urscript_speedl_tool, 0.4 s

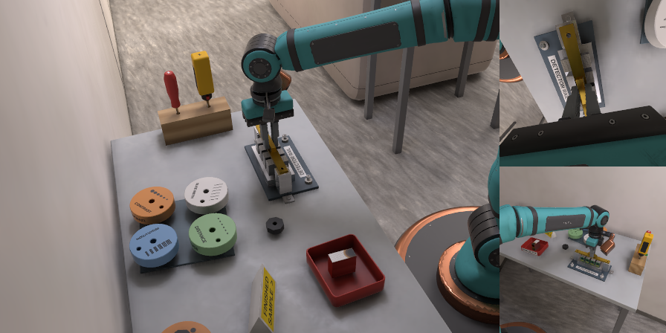R -17 748 996, 1 100 0, -96 1 -27, 11. Camera 1672, -6 63 77, 100 9 0

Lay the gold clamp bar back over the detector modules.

speedl(in_tool([-0.001, -0.001, 0.001, 0.01, 0.01, 0.00]), a=5)
rq_move(199)
